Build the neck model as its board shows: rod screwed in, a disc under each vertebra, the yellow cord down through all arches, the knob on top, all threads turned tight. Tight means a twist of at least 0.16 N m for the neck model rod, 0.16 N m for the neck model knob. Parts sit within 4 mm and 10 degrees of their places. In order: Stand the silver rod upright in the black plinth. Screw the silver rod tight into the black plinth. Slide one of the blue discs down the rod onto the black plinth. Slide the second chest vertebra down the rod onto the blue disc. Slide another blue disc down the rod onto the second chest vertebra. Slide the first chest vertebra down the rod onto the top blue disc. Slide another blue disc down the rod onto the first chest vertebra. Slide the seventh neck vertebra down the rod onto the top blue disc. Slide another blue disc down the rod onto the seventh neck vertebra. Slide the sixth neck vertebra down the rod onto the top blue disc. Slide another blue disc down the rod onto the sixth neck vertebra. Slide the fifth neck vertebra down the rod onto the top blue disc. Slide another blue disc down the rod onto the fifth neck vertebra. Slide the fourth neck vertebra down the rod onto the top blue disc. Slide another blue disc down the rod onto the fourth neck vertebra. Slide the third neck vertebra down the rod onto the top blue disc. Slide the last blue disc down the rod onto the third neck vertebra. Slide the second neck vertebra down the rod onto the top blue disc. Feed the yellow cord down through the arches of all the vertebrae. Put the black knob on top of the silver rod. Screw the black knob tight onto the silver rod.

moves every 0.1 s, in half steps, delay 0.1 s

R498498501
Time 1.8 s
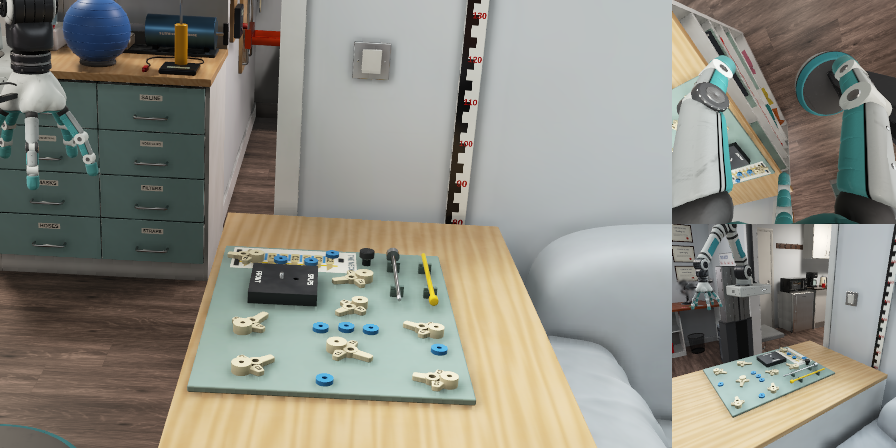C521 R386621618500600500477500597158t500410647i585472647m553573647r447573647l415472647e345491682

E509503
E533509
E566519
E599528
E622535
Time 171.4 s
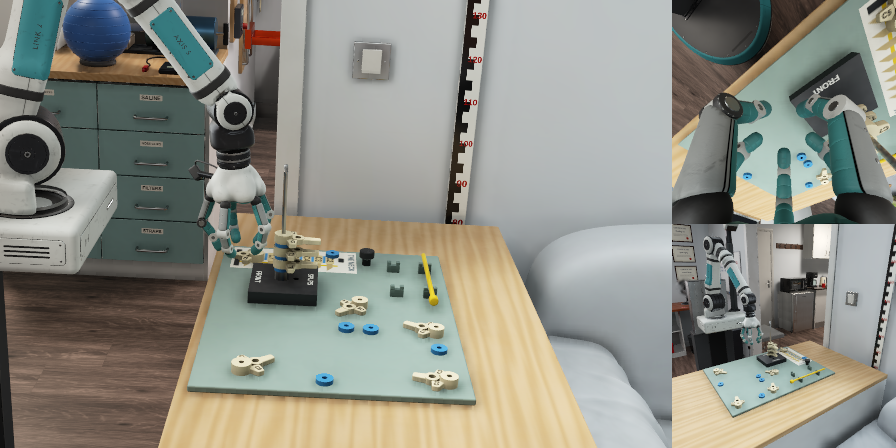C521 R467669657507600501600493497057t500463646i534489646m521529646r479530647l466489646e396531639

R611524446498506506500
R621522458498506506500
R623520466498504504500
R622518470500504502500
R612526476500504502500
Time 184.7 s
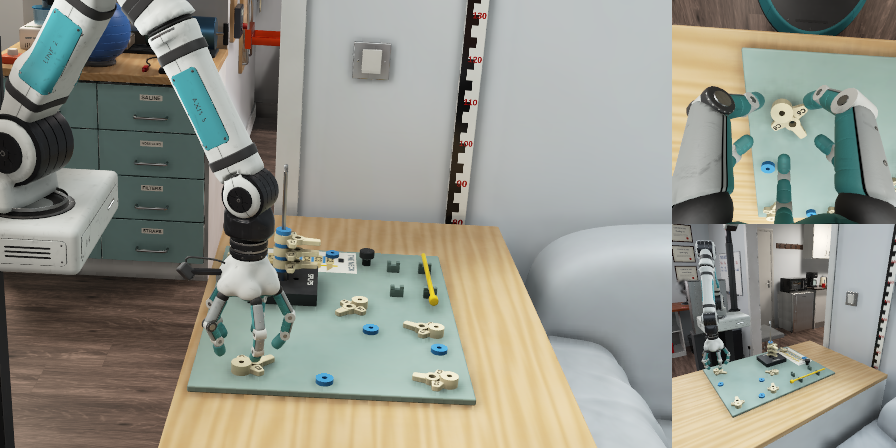C521 R473686601500600501577499564081t500451647i546485646m529539647r471539647l454485646e417540620

hold
hold
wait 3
R498498502
hold
hold
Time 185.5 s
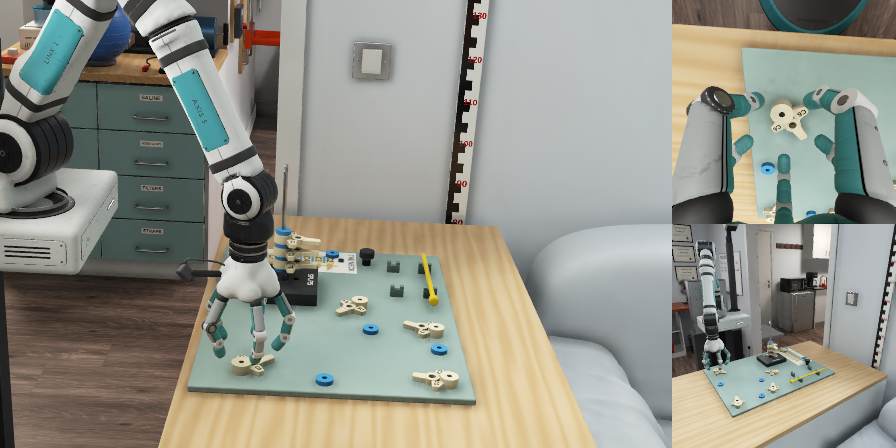C521 R473686601500600500577500564081t500451647i546485646m529539647r471539647l454485646e417540620

R498500498t500501500r501499500
R498512498t500504500i497501500m498497500r503496500l503501500
R498526500t500505500i495502500m497496500r503495500l504501500
R498534500t500505500m497496500r503495500
R498534500t500506500i495502500m497496500r503495500l504501500
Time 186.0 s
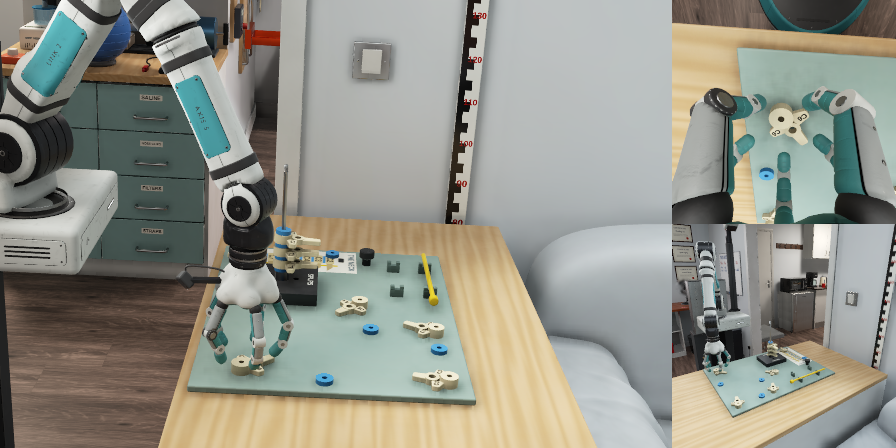C521 R473691601500600500577500564072t500456647i542486647m527536647r474535647l456486646e421542619

R498528500t500506500i495501500m497496500r504495500l504502500
R498518500t500505500i495501500m497496500r504495500l504502500
Rt500506500i495501500m497496500r504495500l504502500
Rt500505500i496502500m497496500r504495500l504501500
Rt500505500i496502500m497496500r504495500l504501500
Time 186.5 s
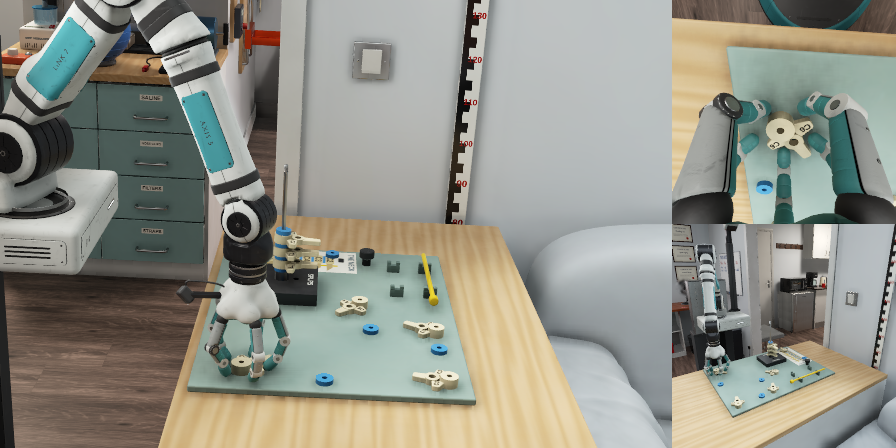C521 R473695601500600500577500564056t500465647i536488646m523531647r479528647l462488646e424544618

R498500500t500505500i496502500m497496500r504495500l504501500
Rt500505500i496501500m497496500r504495500l504501500
Rt500505500i495501500m497496500r504495499l504501500
Rt500500499i495501500m497496500r500499499l504501500
Rt500499499m500500499l504501500
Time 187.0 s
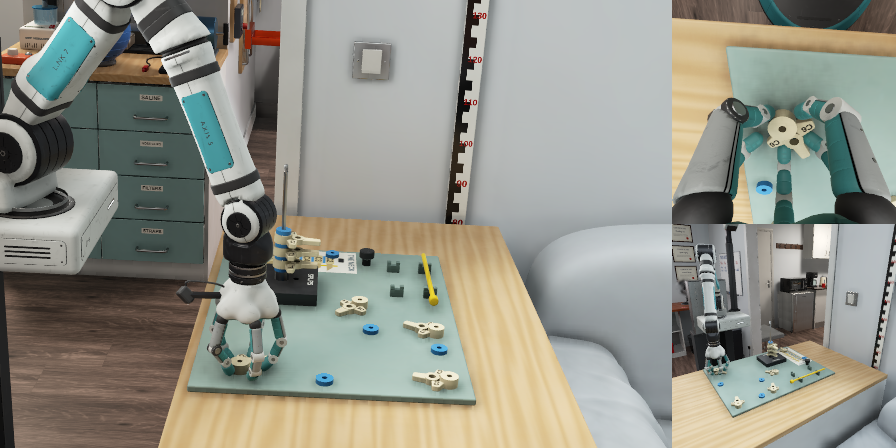C521 R473695602500600500577500564045t500469647i530490647m519526647r483523647l467489646e425544618

Ri495502500m500500499l504501500
Ri496502500l504501500
Ri495502500l504501500
Ri501500500l504502500
Rl504502500
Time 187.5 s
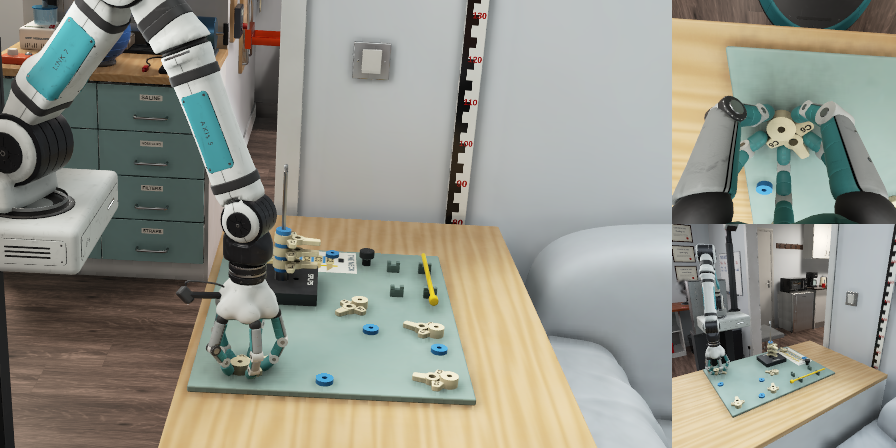C521 R473695602500600500577500564047t500468646i526492647m519527646r482524647l473491646e425544618

Ri501500499r501500500l504502500
Rl504501500
Rl505501500
Rl505501500
Rl501500500
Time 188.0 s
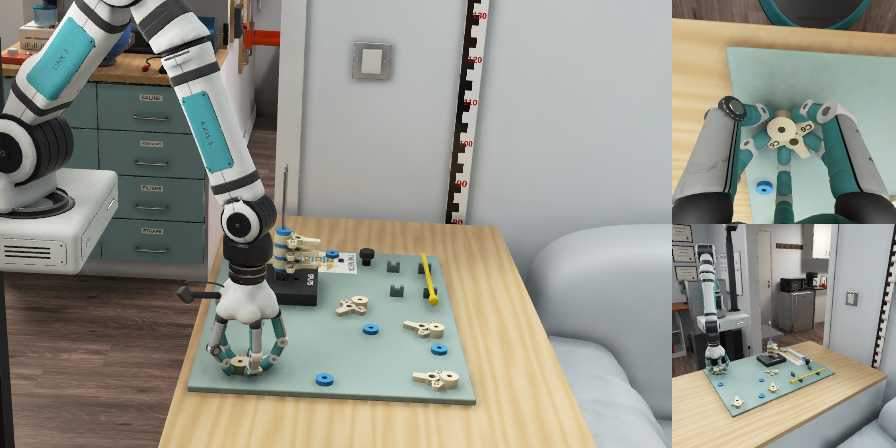C521 R473695602500600500577500564047t500468646i527491646m519527646r483525647l477492647e425544618

Rt500504499i494502498m496495498r504494498l505502497
Rt500508497i489503495m493490496r507490495l510504494
Rt500510496i485505493m491487494r509487493l514505492
hold
Ri487504494m492489495l511505494
hold
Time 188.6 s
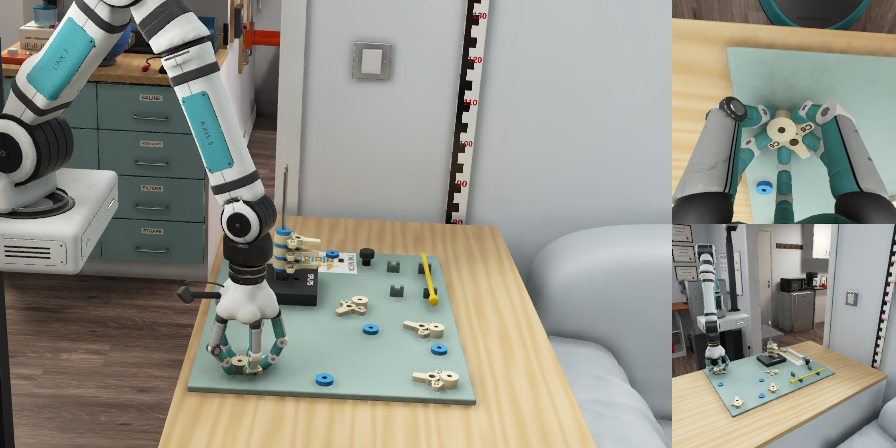C521 R473696602500600500577500564043t500470646i525492646m518525646r484523646l481492645e425544618

hold
R498482498
R498462500
R500434506500502500500
R502412520500504500500
R505402550500510500500
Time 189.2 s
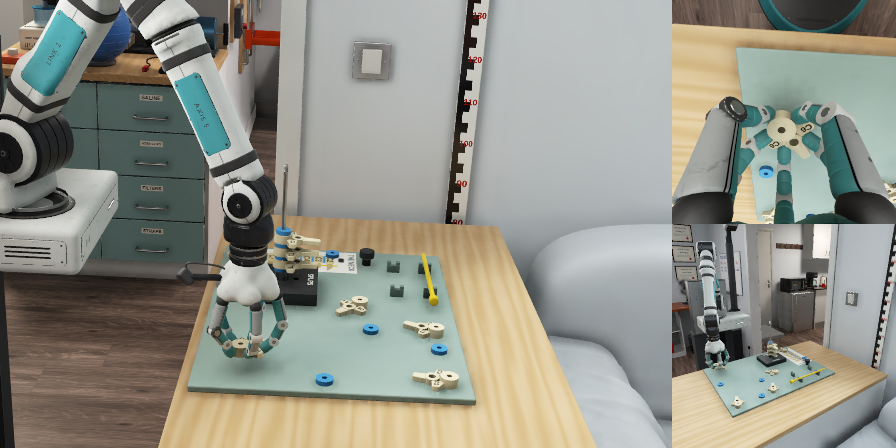C521 R473683603501600500578500563043t500470646i525492646m518525646r484523646l481492645e415538622

R509406578500516500500
R513410592500520500500
R515412596502520502500
R515414596502520502500
R515416598502522500500i487503494m492489494l510506494
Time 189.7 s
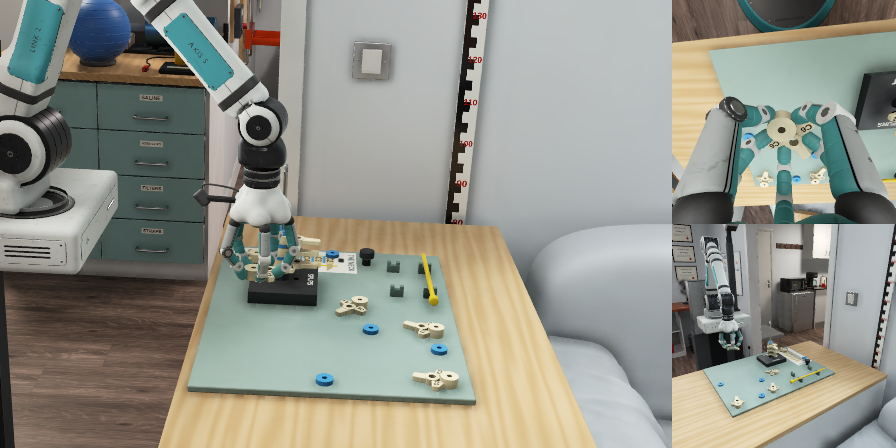C521 R476658627500600499587500549043t500470646i525492646m518525646r484523646l481492645e397531633

R515418602502522500500
R515420604502522500500
R517426606502522500500
R516430608502524500500
R516434610502524500500
